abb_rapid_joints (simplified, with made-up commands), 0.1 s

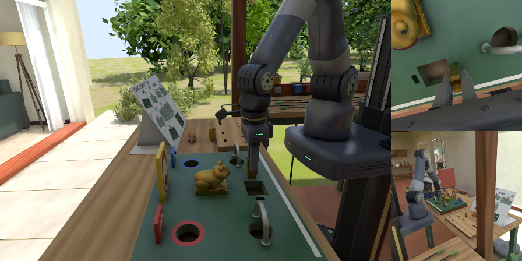R joints -25 31 109 1 41 33, 382 150 89, -1 0 -100, -15 -99 0, 16. Torso joints 507. Base. Camera 599 677 393, -12 -93 -34, -99 14 -5
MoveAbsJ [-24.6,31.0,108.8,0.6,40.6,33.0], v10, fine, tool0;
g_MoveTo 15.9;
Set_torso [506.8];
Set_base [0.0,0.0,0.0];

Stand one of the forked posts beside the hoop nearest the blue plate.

MoveAbsJ [-24.7,31.8,109.0,0.6,39.6,33.0], v40, fine, tool0;
g_MoveTo 0.3;
